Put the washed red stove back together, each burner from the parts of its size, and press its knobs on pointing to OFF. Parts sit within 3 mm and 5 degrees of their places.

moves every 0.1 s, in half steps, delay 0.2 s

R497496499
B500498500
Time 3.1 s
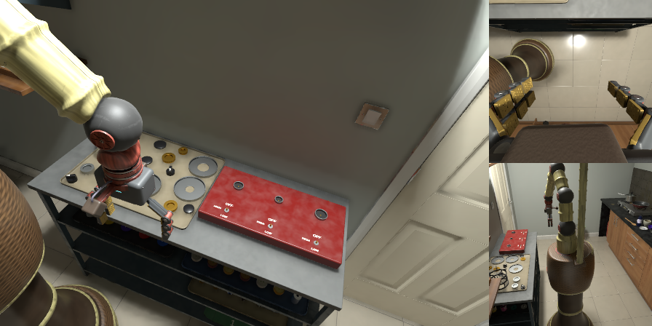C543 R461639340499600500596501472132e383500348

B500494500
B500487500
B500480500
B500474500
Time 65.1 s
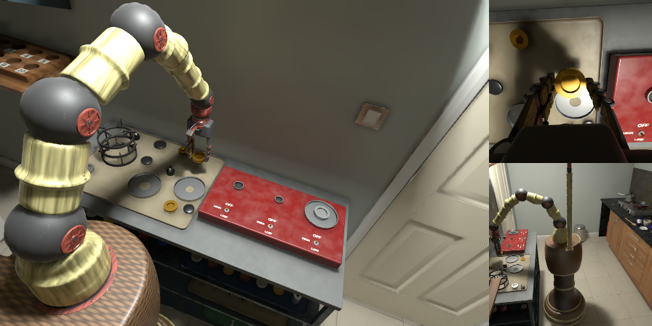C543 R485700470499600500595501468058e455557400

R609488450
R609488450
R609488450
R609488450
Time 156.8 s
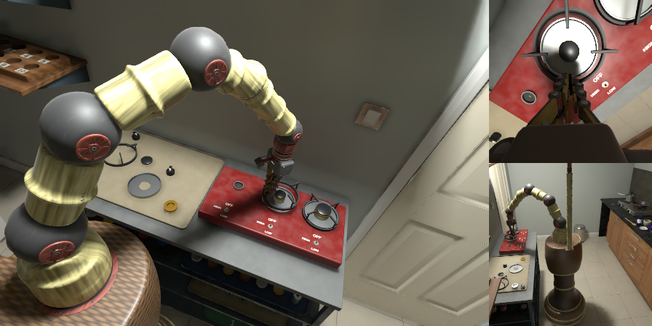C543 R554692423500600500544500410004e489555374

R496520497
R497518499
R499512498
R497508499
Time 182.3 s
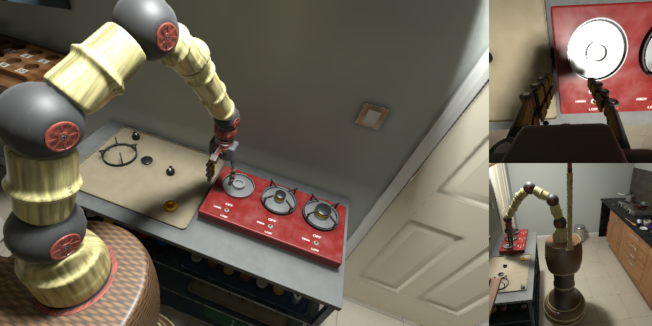C543 R504696435501600500595499468067e464546380

R400524461
R402526462
R403528464
R412528468
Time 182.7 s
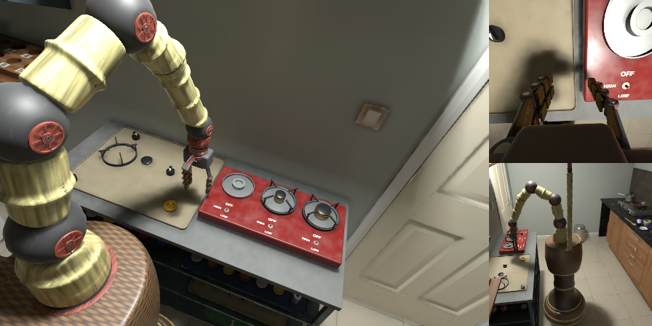C543 R484701428501600500595499468067e455543378

R426528473
R452528480
R473524487
R492514493
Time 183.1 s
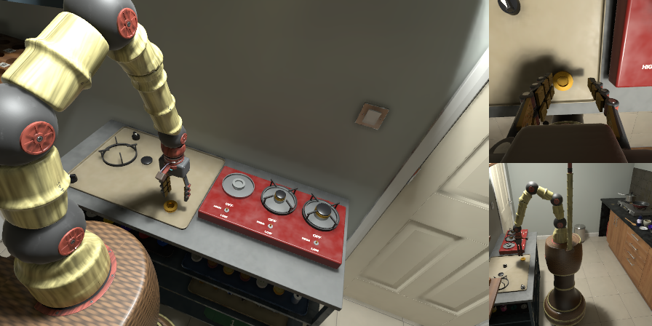C543 R466707421501600500595499468067e448543379

hold
R502496499
hold
hold
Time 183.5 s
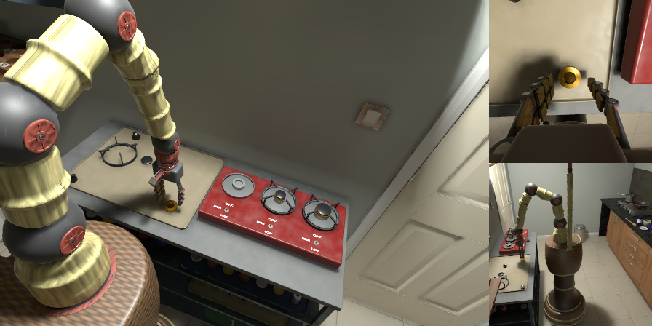C543 R462711419501600500595499468067e447545381

hold
R504498498
hold
hold
R501496497
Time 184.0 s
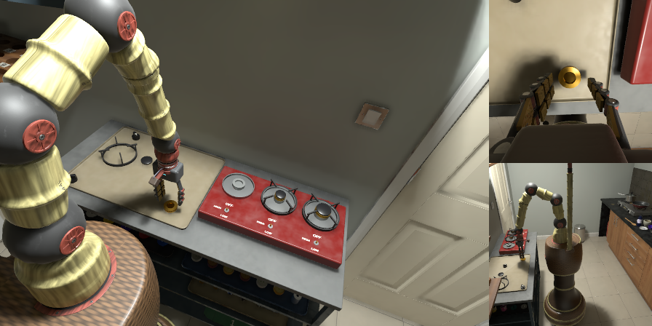C543 R462711420500600500595500468067e447545381

hold
hold
R498510496
R496524497
R496534497
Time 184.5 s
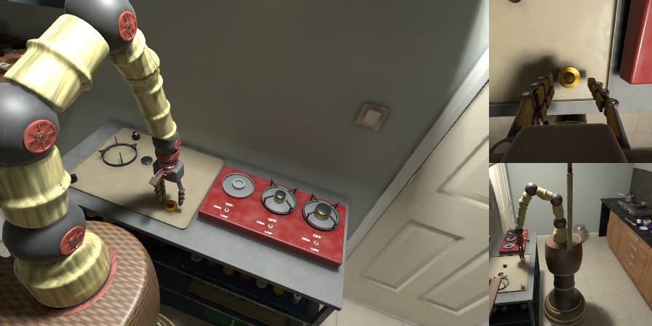C543 R463711419500600500595500468067e447545381

R497536499
R498530496
R500520496501500502474
R502508499
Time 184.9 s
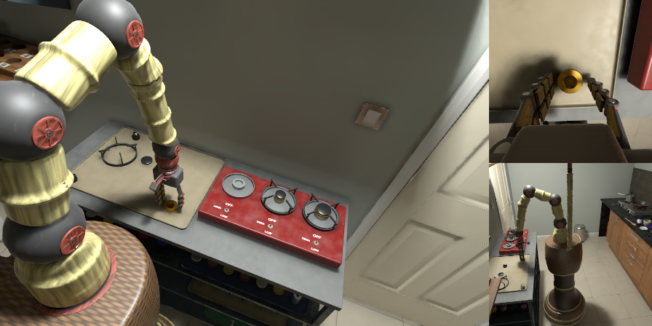C543 R462718419500600500595500468067e449550385

R501502497
R501500497
hold
hold
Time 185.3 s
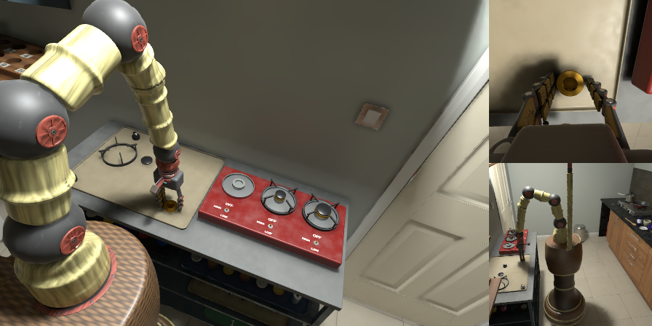C543 R462721419500600500595500468058e450552387

hold
hold
hold
R501480497
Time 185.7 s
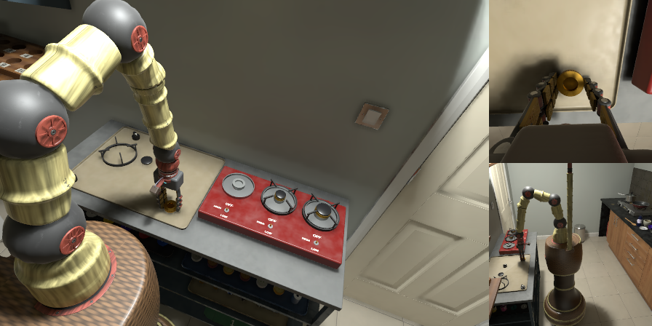C543 R462721419500600500595500468050e450552387

R504462498
R519440506
R539430511
R564432521
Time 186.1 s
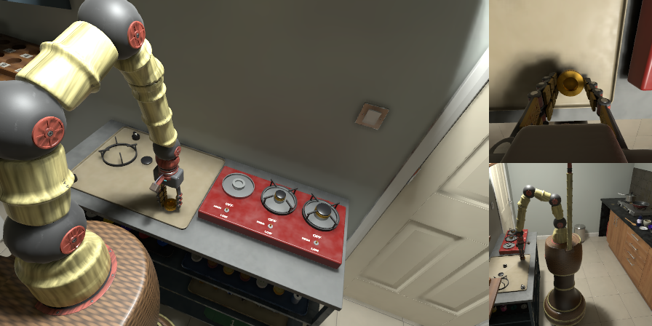C543 R462716419500600500595500468050e449550385

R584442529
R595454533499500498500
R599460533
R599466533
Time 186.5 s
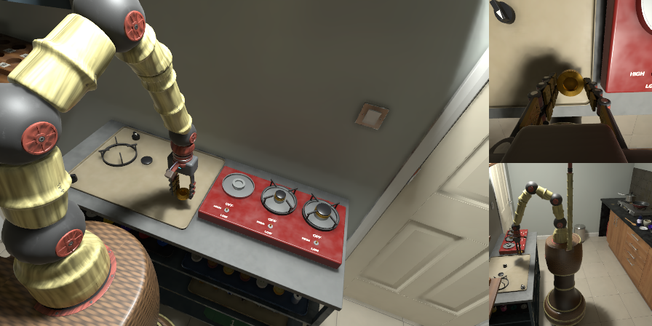C543 R476704424499600500595501468050e452544379

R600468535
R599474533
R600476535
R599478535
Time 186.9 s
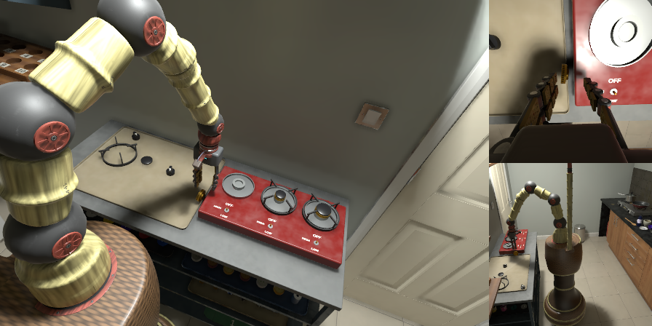C543 R496698432499600500595501468051e460544379

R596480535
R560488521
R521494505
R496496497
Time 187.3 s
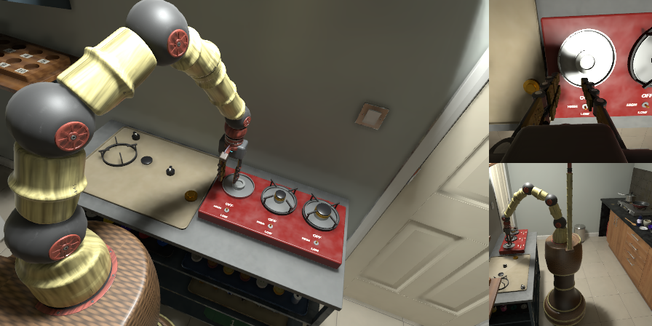C543 R516694439499600500595501468041e470548381

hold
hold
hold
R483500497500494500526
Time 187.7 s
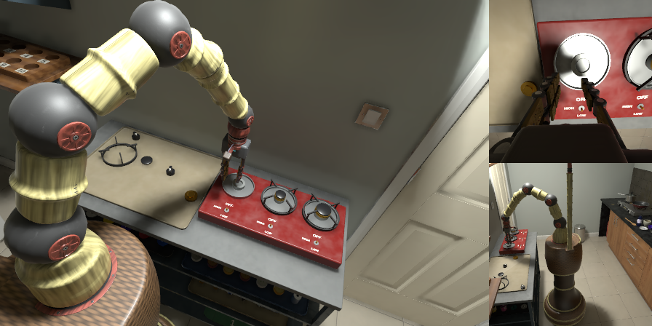C543 R517694439500600500595500468041e471549382

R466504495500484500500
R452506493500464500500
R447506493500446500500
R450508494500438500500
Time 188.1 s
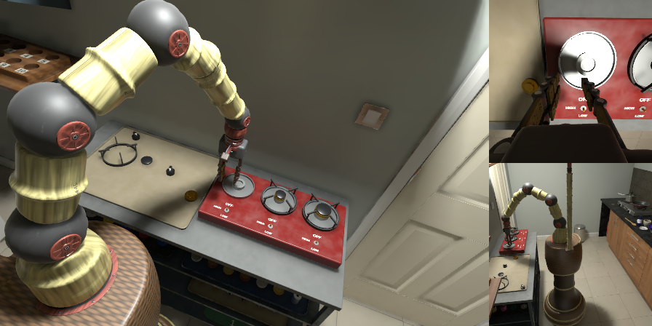C543 R513695439500600500597500476044e470549382

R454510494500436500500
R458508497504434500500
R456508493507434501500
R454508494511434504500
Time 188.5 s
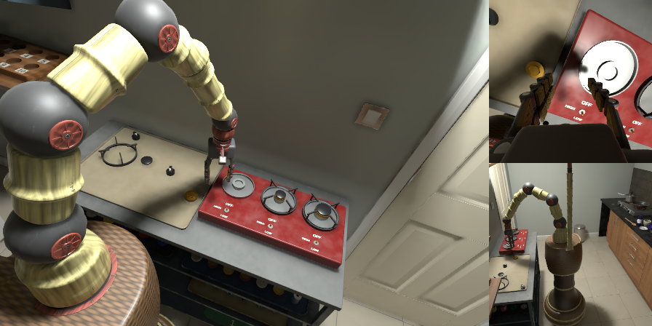C543 R504697438500600500598500519067e465548382

R454508494510434506500
R457510495511434508500
R459512494510434511500
R459514494510434511500
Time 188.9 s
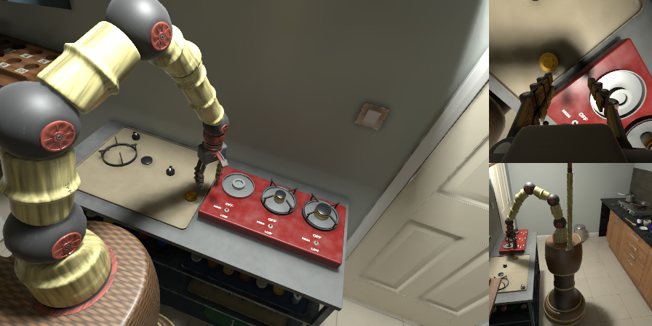C543 R494700437495600506579500562067e463546380

R457516495509436513500
R452524493507444514500
R452530493508454516500
R465532493506472513500
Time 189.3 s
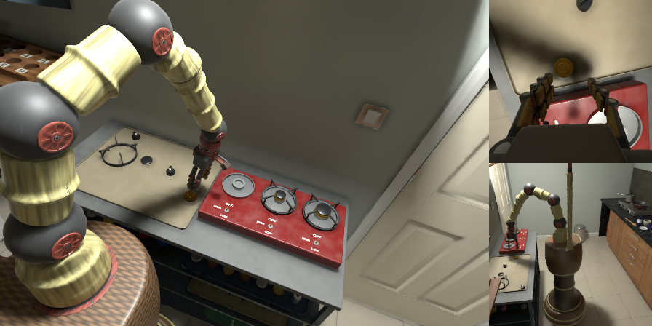C543 R486703436484598508544500590067e463549380

R482526496
R495514498501498502500
R496504497
hold
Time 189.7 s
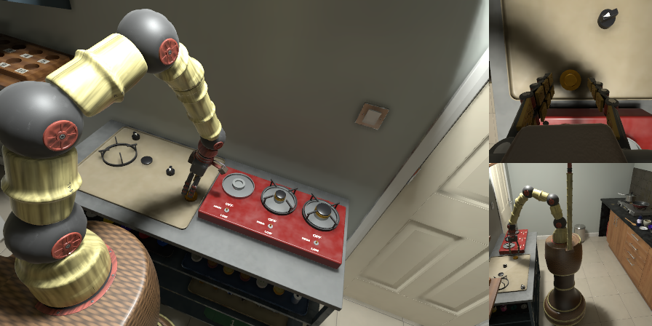C543 R480710436476597507528500596067e465554383

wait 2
R499512498
R500526500
R499540498
R500542500
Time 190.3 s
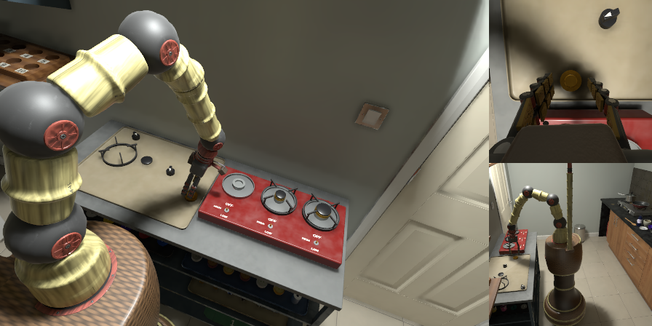C543 R480711436476597507528500596067e465555384

R498536496
R499522498500500500474
R499510498
hold
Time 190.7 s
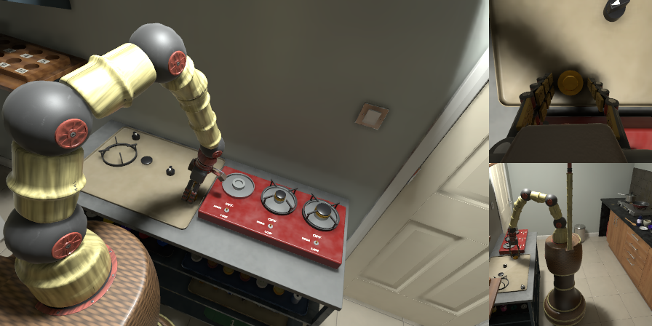C543 R480720436475597507528500596067e468561388

hold
hold
R499498498
hold
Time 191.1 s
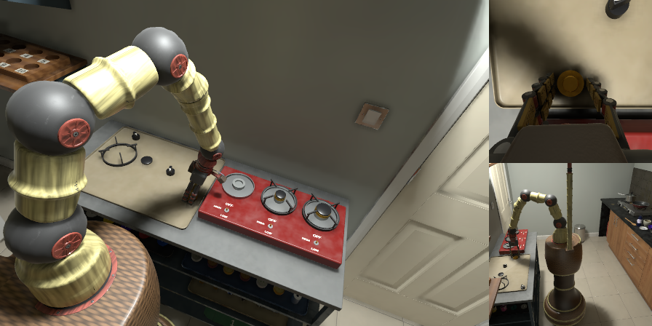C543 R480721436475597507528500596058e468562388

hold
hold
R498478496
R495460498500500496500
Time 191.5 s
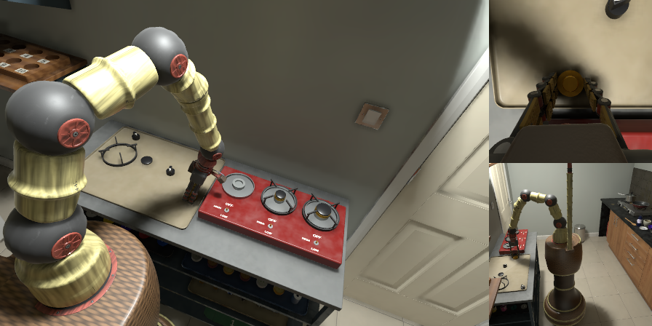C543 R480721436475597507528500596050e468562389

R481446503496500484500
R465450502491500473500
R460462505491500469500
R462476505492500471500
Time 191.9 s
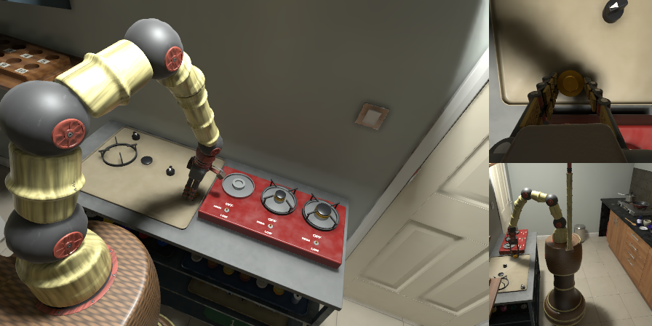C543 R479716436479598506528500596050e464557386

R469486505491500473500
R473488505492500475500
R474490502492500475500
R471490501492500475500
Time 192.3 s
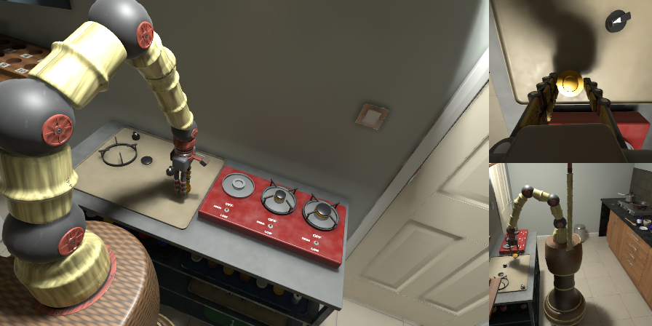C543 R471711436501600500528500596050e451550388

R467492501492500471500
R463494503492500466500
R461496502491502464500
R462498504489502465500
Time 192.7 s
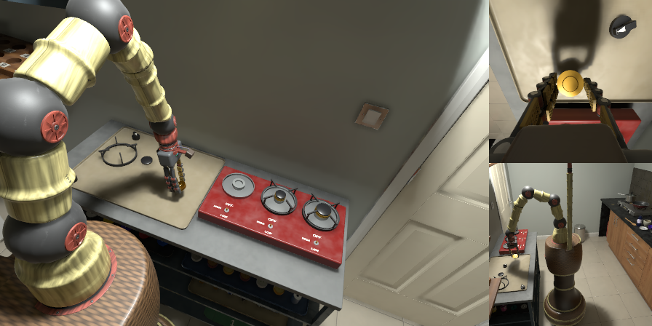C543 R466709437519598494528501596050e440551390

R463498503488500463500
R463500503490500462500
R463500503490500462500
R464502500490500462500
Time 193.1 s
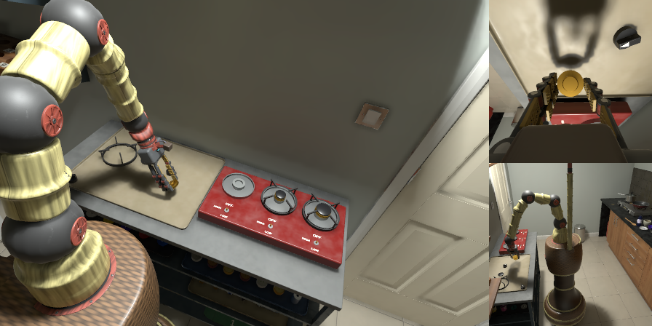C543 R458709438544589486528501596050e427557395

R464504500488500463500
R464504500489500465500
R465504502491500464500
R467504501490500462500
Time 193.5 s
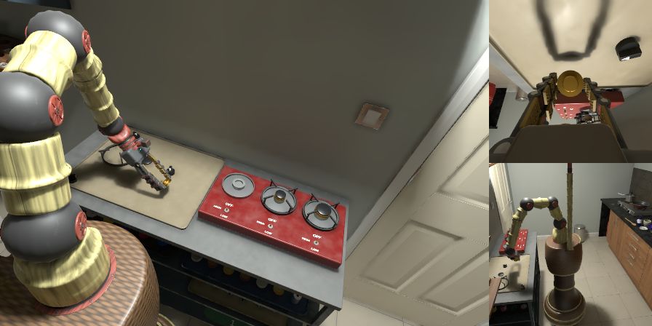C543 R450710439566573480528500596050e413568402

R466506499490500462500
R465508502488500463500
R461510502488500463500
R458514501491500464500
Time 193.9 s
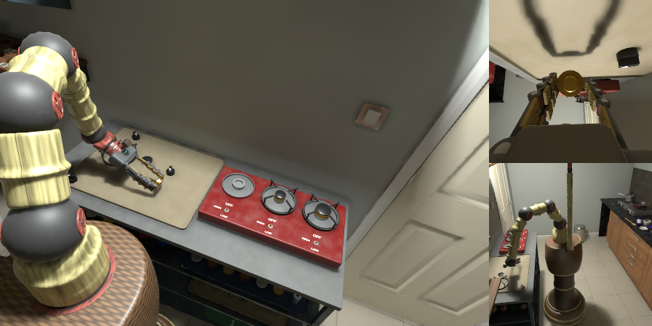C543 R443711440582551476528500596050e400583410

R462520499494498474500
R470524497496498484500
R483514497
hold
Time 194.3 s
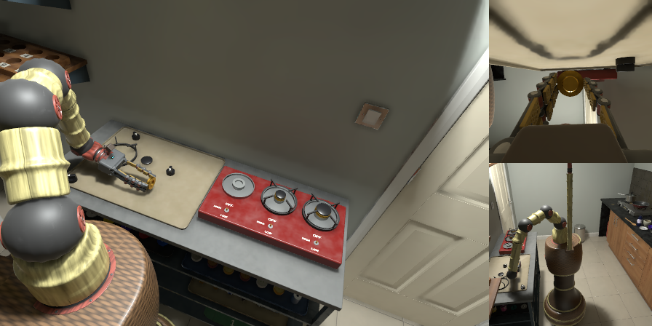C543 R434715441592529473528500596050e389601415

hold
R504496498
hold
hold
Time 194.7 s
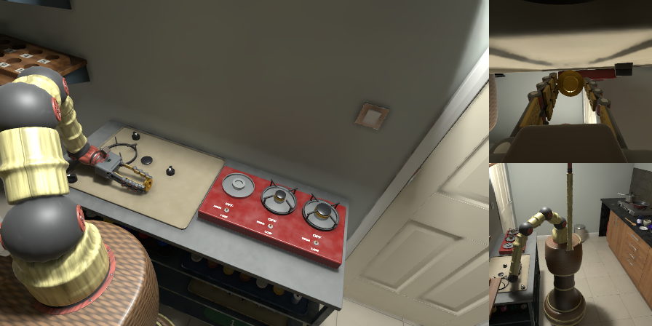C543 R432717441593526473528500596050e387605415

R501498497
R501502497
R501504497
R502504499
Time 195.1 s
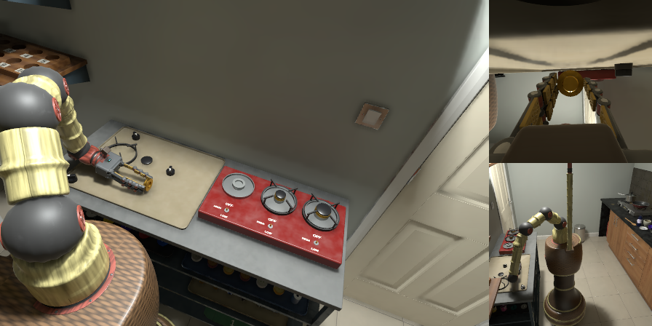C543 R432717441593526473528500596050e387606415

R501502497
R501502497
R501500497
R501500497
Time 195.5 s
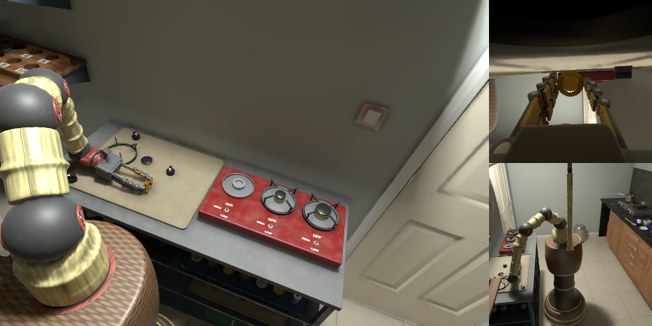C543 R432719441593526473528500596050e387607416

hold
R501500497
hold
R501496497
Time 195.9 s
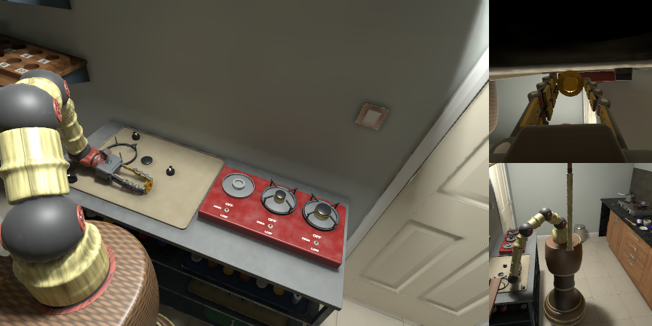C543 R432720441593526473528500596050e387608416

hold
hold
hold
hold
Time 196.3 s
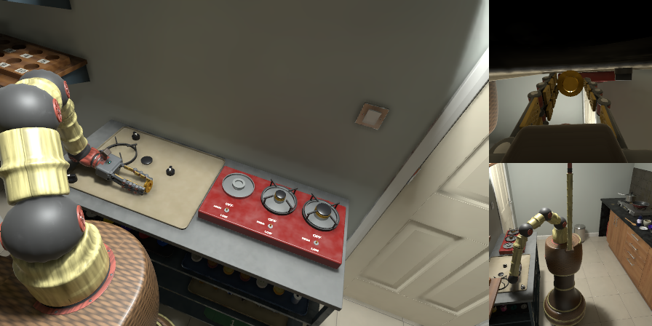C543 R432720441593526473528500596050e387608416

hold
R502496499500500500523
hold
hold
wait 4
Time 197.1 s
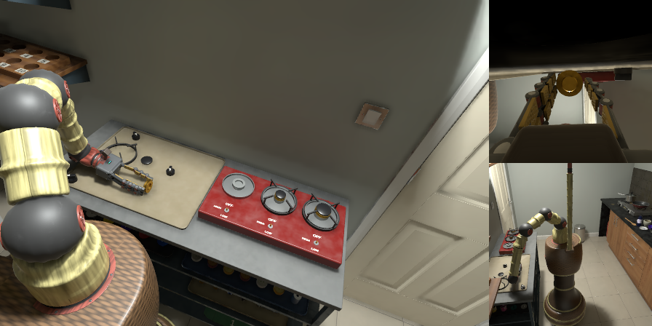C543 R432720441593526473528500596058e387608416

hold
hold
R503494496503500505500
R503490496504500512500
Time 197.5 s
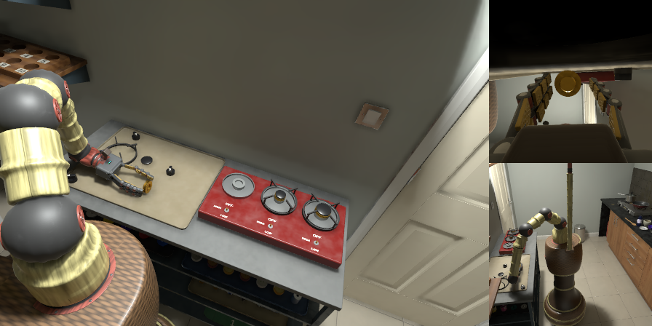C543 R432720441593526473528500596073e387608416

R503482496507500523500
R503480496509500531500
R504480498512502537500
R504486496510502538500
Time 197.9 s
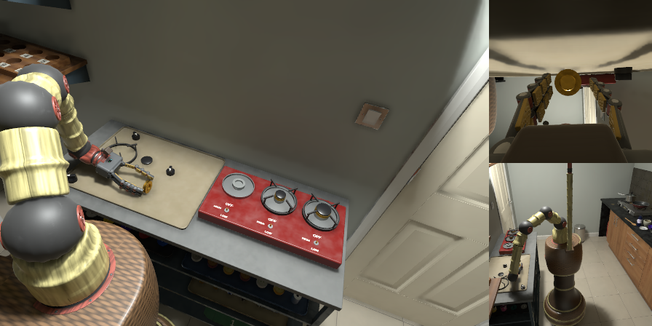C543 R432719441590534474527500596073e388601414

R505490497511500539500
R505492497510500538500
R505490497512500537500
R505490497510500538500
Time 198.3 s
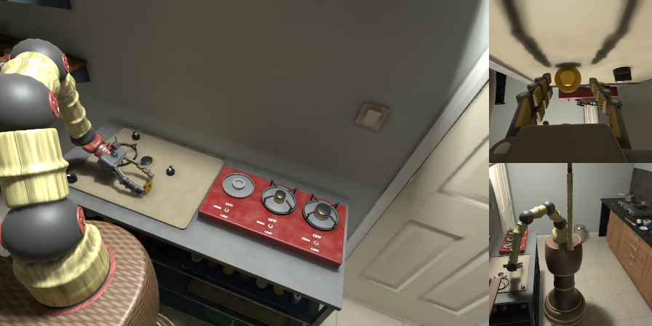C543 R433716441578558477528500596073e396584409

R507490496511500539500
R507492496511502539500
R509492495510502538500
R509492495510500538500
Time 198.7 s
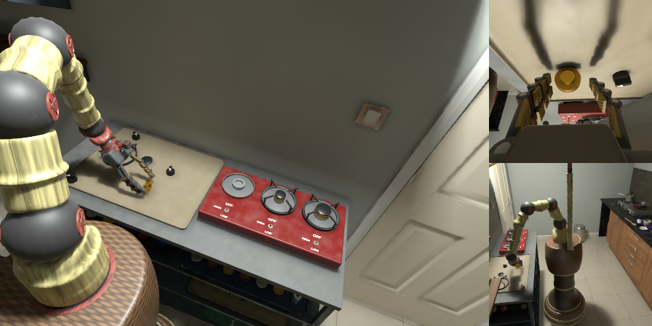C543 R434715441560578483528500596073e406570402

R507492496512500537500
R507494496512500537500
R509494495510500538500
R509494495510500538500
